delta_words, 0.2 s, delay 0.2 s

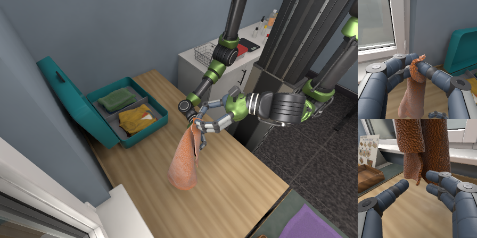R 85 732 430, -21 11 -97, -98 1 21, 26, tips 0 -22 145, 12 22 147, -12 21 147. L 72 420 342, -90 34 -25, -27 0 96, 0, tips 0 6 141, 12 -6 144, -12 -8 143. Base. Camera 942, 3 77 64, 100 -3 0

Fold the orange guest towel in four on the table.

R left 5 down 3 near 22 ccw 1 close 2t500501500i500499500m500499500 L right 0t500477486i500518490m500519491 B500500500
